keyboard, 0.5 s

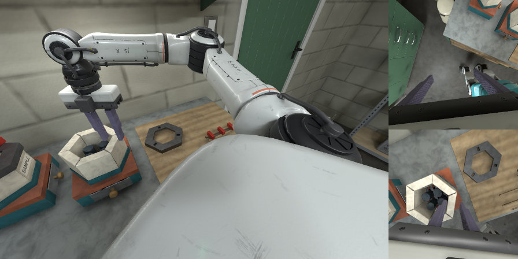R -266 333 348, 1 100 0, 100 -1 1, 41. L -391 96 -228, 0 100 0, 47 0 88, 128. Base. Head -62 41. Camera 1351, 0 66 75, 100 0 0

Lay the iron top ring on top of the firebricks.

R> d53 f9 w80 z23
